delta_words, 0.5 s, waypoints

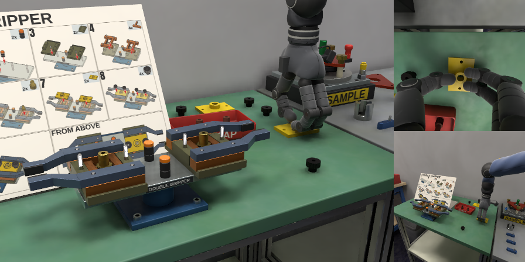R 212 350 894, 1 100 1, 41 0 -91, 15, tips 0 -19 157, 15 19 160, -15 19 160. Camera 362, 0 38 93, 100 0 0

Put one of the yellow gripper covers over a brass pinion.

R left 1 up 37 near 2 ccw 1 close 15t500518489i500483491m500483491
